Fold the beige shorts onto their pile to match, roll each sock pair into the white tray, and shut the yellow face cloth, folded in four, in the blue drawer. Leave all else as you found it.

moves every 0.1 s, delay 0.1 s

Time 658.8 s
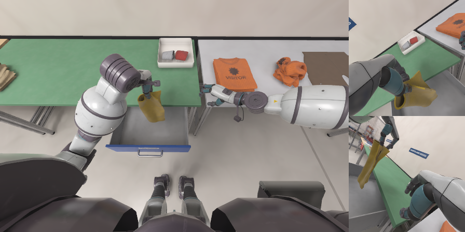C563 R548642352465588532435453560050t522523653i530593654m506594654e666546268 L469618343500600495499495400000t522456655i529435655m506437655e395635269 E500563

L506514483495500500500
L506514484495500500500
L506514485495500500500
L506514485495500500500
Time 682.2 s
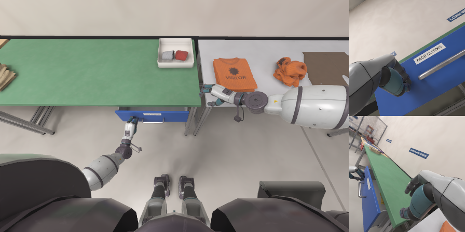C563 R548641352465588532435453560050t522523653i530593654m506594654e666546268 L428706350509549587495587451000t521450652i530436654m506438654e379632211 E500563

L500500515i500501500
L500500514t500497499
L500500513
L500500511t500498499
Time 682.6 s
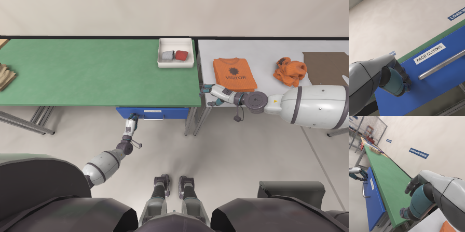C563 R548641352465588532435453560050t522523653i530593654m506594654e666546269 L428706356509549587495587451000t521450652i530436654m506438654e380634216 E500563

L500500509
L500500508
L500500507
L500500506
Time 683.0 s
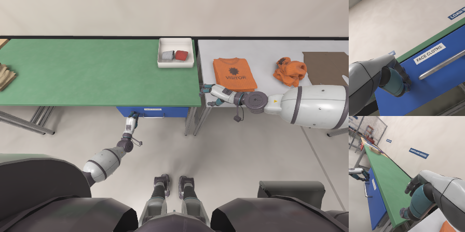C563 R548641352465588532435453560050t522523653i530593654m506594654e666546269 L428706360509549587495587451000t521451652i530436655m506438654e381635219 E500563

L500501505
L500500505
L501500505
L501500504
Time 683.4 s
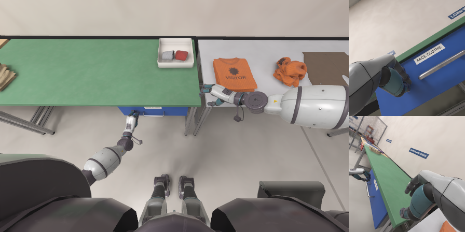C563 R548642352465588532435453560050t522523653i530593654m506594654e666546268 L428706362508550586495587451000t521450652i530436655m506437654e381635220 E500563

L500500502t501497500
hold
hold
hold
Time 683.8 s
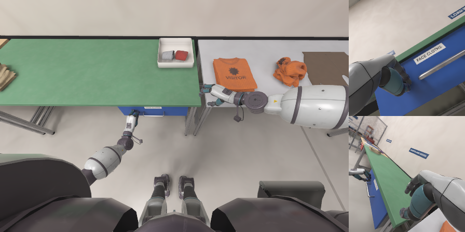C563 R548641352465588532435453560050t522523653i530593654m506594654e666546269 L428706363509550586495587451000t521450653i530435655m506437654e382635221 E500563

L500500502
L500500503
L500500504
L500500505
L500500505
hold
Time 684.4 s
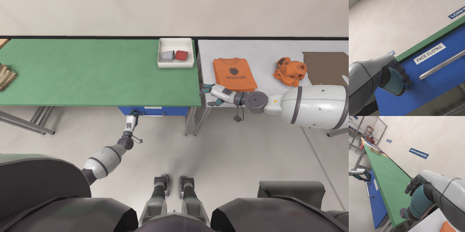C563 R548641352465588532435453560050t522523653i530593654m506594654e666546269 L428705364509549587495587451000t521450653i530437654m506438654e382635222 E500563

hold
R501500500t500496500i500503500m500503500 L500501497
R501500499t500493500i500507500m500507500 L500501489t500498499i500499500
R501500498500501500500t500490500i500510500m500509500 L500501482
R502500497499501499500t500489500i500511500m500510500 L500500479e497497483
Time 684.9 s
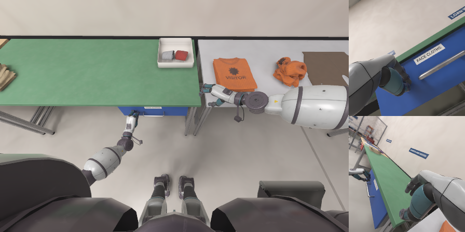C563 R548641351465588532435453560060t522518653i530598654m506599654e666546268 L428706360509550586495587451000t520450653i530435655m506437654e381635220 E500563

R502499497499501499500t500489500i500511500m500511500 L499499479
R502499498t500489500i500511500m500511500 L500499479m500499500
R502499498500502500500t500489500i500510500m500511500 L499498482499500500500t500514503i500486504m499484504
R502499497t500489500i500510500m500511500 L499497485498501500500t500543504i501460505m499458505
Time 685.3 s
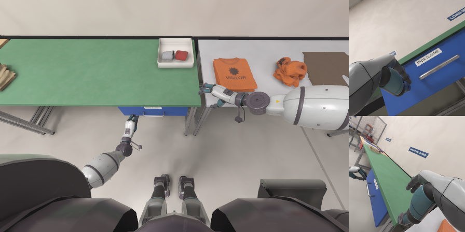C563 R549641350467589532436454561088t521504653i530613655m506612654e666544268 L428705352508550586495587450000t520450653i530434655m506436654e379633213 E500563

R502499497499501499500t500489500i500510500m500511500e502499495 L499496486497501501500t501557500i500442499m500445501
R502498497499501499500t500489499m500511500 L498493486496501501500t501546496i499457496m501452496
R503499496499502499500t500491499i500505500m500509500 L497491486495502501500t501526495i499474494
R503500496i500506499 L495489487495502500500
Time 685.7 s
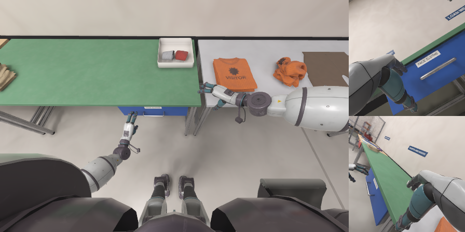C563 R550640349468589531437455563116t521489653i530625655m506627655e667544266 L427703346509554583494584446111t521507654i530376656m506376656e376629208 E500563

R503498497e502500494 L494487488495502500500
R503499497499501499500e502502493 L494485489495502501500
R503499496499502499500 L494483489495502501500e485482485
R502498496499502499500 L492481490495502501500e486482485
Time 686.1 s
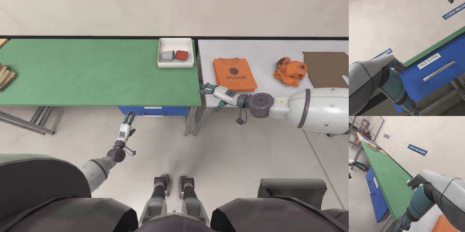C563 R551640348470590531438457565119t521486652i530630653m506630655e668543264 L425698340511561579491579440119t521514652i530375655m506370655e369622203 E500563

R503499496499502499500 L491481491494502500500
R503498497e502501492 L492480493494502501500
R503499496499502500500e502503491 L493480494494502501500
R503499495499502500500e502501493 L493481494494502501500
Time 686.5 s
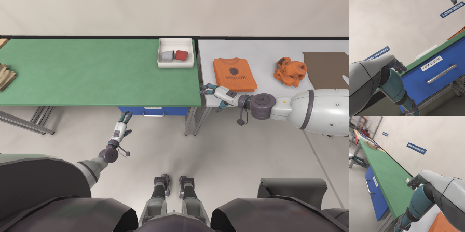C563 R553640346471591531439458567119t521486652i530630653m506630655e669543262 L421690337512568573488574433119t521514652i530375655m506370655e363614197 E500563

R503499495499502499500e502500494 L493483495494502501500
R503498496e502500493 L493481497495501501500
R503498497500502499500e502500493 L493481498495501501500
R504499496499502499500e502501493 L493482497494501501500
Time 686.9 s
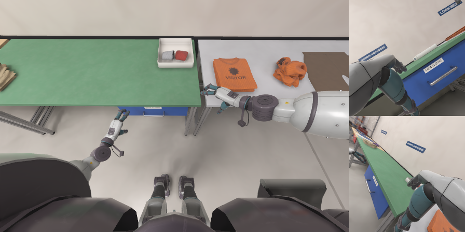C563 R554639344473591530440459569119t521486652i530630653m506630655e669543259 L418683335513574566486568428119t521514652i530375655m506370655e359607193 E500563

R503498496499502499500e502500493 L493481498494501501500
R503498496e502500493 L493481497494501501500
R503498497500502500500e502500493 L493480498495502502500
R503500496499502499500e502501493 L493483497494502502500
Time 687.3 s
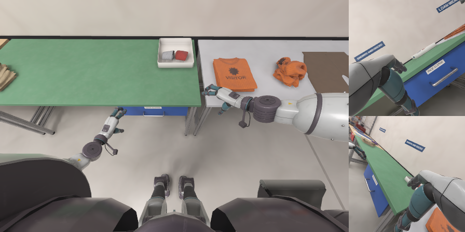C563 R555638343475592530442460571119t521486652i530630653m506630655e670543256 L415675333513579559484561422119t521514652i530375655m506370655e353600191 E500563

R503498497499502499500 L493481499495501501500
R503498496 L493481499495501501500
R503500496499501500500 L494483498494501502500
R503498496499502499500 L493482499494501502500
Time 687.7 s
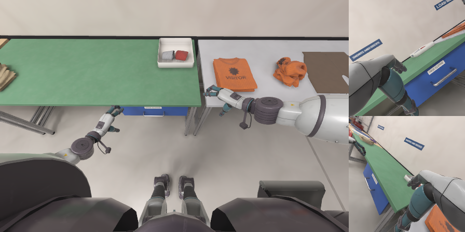C563 R557638341476592530443462573119t521486652i530630653m506630655e671544253 L413668332512584553481554418119t521514652i530375655m506370655e342584199 E500563

R502499497 L493482499495501501500
R502499497499501499500 L494483499495501501500e482456528
R503499497499501499500 L493483499495501502500
R503498497499502499500 L494483500495501502500
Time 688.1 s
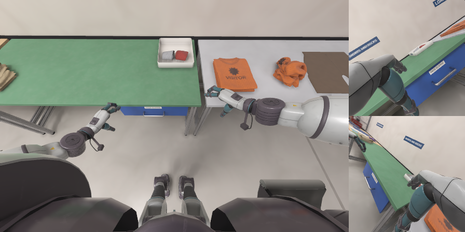C563 R558637340478593529444464574119t521486652i530630653m506630655e671543252 L410660331511588546479548415119t521514652i530375655m506370655e333566211 E500563

R502499497 L495485500495501501500e492466520
R502499497500501500500e501503493 L496486500496501501500e496480505
R502499497500501500500 L495486499496500501500e499489495
R502499496 L495486500496500501500
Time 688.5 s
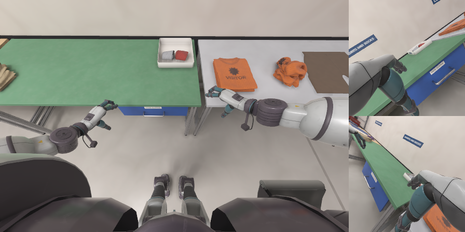C563 R559637338479593529445464576119t521486652i530630653m506630655e671543249 L408654331511591540477542412119t521514652i530375655m506370655e329552218 E500563

R502498498500501499500 L495486500497501501500
R502500498499501499500 L495487501497501501500
R502500498 L495489501497500501500
R501499498500501500500 L496489501497500501500
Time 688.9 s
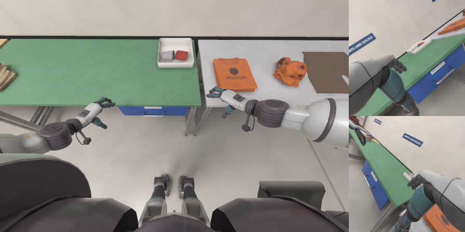C563 R560637337480594528446465577119t521486652i530630653m506630655e672543248 L406648331510593536476537410119t521514652i530375655m506370655e330548214 E500563

R501499499500501500500 L498492500
hold
hold
hold
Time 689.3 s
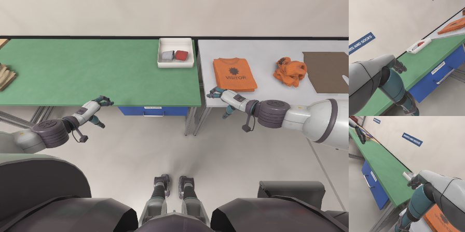C563 R560636337480594528447465577119t521486652i530630653m506630655e672543247 L405646331509594534475535410119t521514652i530375655m506370655e329546213 E500563

hold
hold
hold
hold
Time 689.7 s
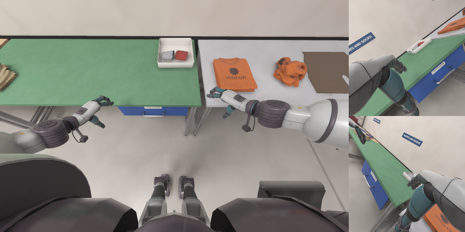C563 R560636337480594528447466577119t521486652i530630653m506630655e672543247 L405646331509594534475535410119t521514652i530375655m506370655e329546213 E500563

hold
hold
hold
hold
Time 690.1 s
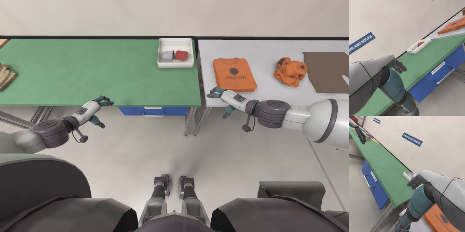C563 R560636337480594528447466577119t521486652i530630653m506630655e672543247 L405646331509594534475535410119t521514652i530375655m506370655e329546213 E500563

done
